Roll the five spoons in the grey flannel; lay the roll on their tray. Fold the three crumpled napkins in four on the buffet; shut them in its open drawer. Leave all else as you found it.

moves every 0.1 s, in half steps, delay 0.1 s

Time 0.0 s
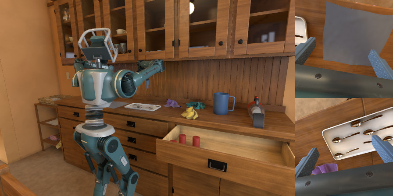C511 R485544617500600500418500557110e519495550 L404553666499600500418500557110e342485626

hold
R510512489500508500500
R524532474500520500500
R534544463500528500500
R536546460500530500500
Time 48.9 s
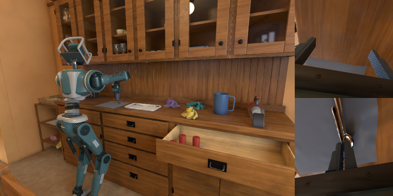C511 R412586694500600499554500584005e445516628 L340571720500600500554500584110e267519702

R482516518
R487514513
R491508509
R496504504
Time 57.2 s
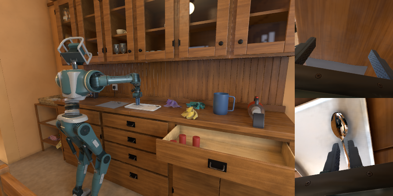C511 R471595662500600500556500583018e470520590 L340571720500600500554500584110e267519702

R500500500500500500496
R501500498500500500496
R501500498500500500497
R500500500500500500497
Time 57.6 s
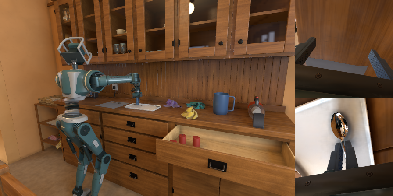C511 R471595662500600500556500583008e470520590 L340571720500600500554500584110e267519702

hold
hold
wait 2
R500494500
R500488500
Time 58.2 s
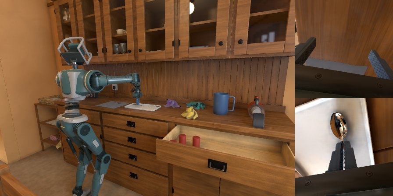C511 R471595662500600500556500583005e470520590 L340571720500600500554500584110e267519702

R500476500
R500468500
R500464500
R497468501
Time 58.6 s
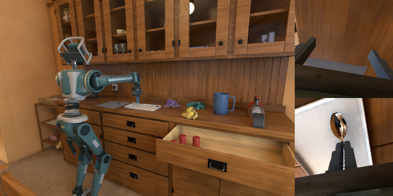C511 R471590662500600500556500583005e471518589 L340571720500600500554500584110e267519702

R487480504
R474494512
R461498519
R453498523
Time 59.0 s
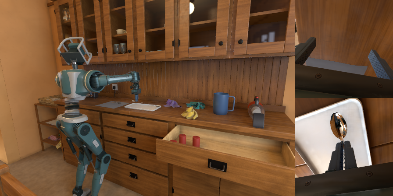C511 R467586664500600500556500583005e470516590 L340571720500600500554500584110e267519702

R439500528e487492534
R430500532e483488543
R426498536500498500500e480496548
R423498537e478500549
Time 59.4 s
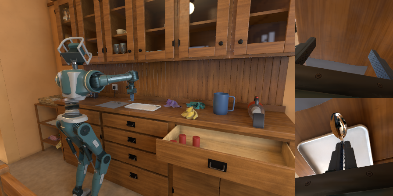C511 R454586671500600500556500583005e468515597 L340571720500600500554500584110e267520702

R421500536e474500552
R419498536e471496548
R419498537502498501500
R420498538
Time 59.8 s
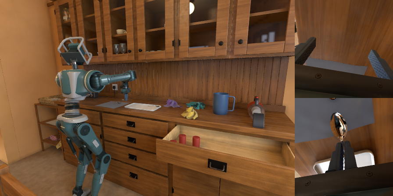C511 R436586679500600500555500583005e462514608 L340571720500600500554500584110e267519702

R421498536
R424498536
R427498535500498500500
R433500531
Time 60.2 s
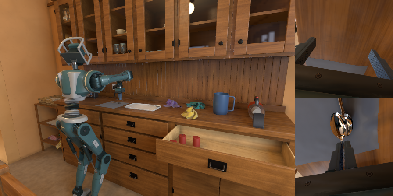C511 R419585687500600500555500584005e454515620 L340571720500600500554500584110e267520702

R444500526
R455500522
R464506518
R473514513
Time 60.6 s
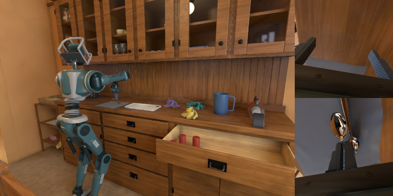C511 R408585692500600500554500584005e445516628 L340571720500600500554500584110e267520702

R479518512
R480518512
R484516510
R490512506
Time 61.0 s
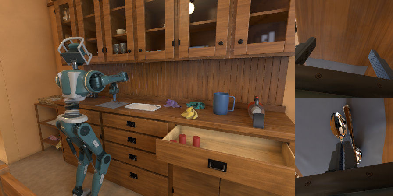C511 R403589695500600500554500584005e441518631 L340571720500600500554500584110e267520702

hold
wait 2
R500500500
R500504500
R500506500
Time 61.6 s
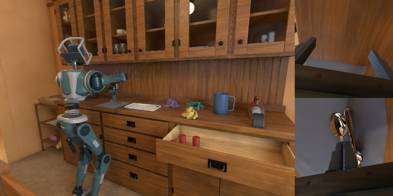C511 R402590696500600500554500584005e440519632 L340571720500600500554500584110e267520702

R498508499
R498508499
R500508500
R500508500
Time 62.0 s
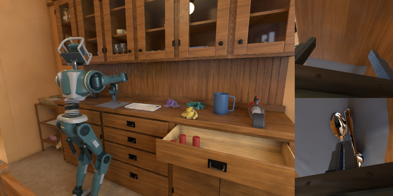C511 R402592696500600500554500584005e440520632 L340571720500600500554500584110e267520702

R500510500
R500510500
R500508500
R500508500
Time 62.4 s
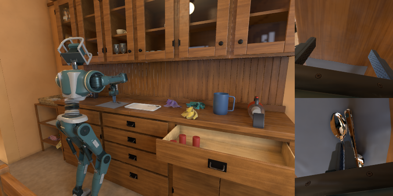C511 R402594696500600500554500584005e439521633 L340571720500600500554500584110e267520702

R500508500
R500508500
R500508500
R500508500
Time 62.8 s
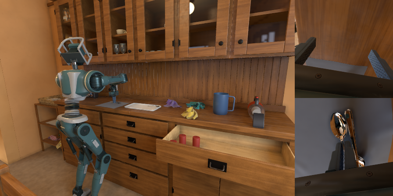C511 R402595696500600500554500584005e439522633 L340571720500600500554500584110e267520702

R500506500
R500500500
hold
hold
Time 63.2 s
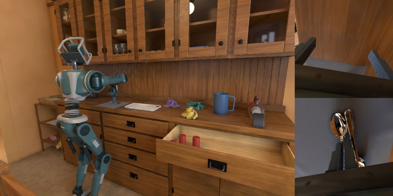C511 R402596696500600500554500584005e439522633 L340571720501600500554500584110e267520702

hold
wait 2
R500500500500500500510
R500500500498500499508
hold
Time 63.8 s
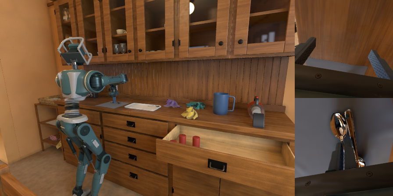C511 R402596695500600500554500584009e439522633 L340571720500600500554500584110e267520702

R498500499
hold
hold
hold
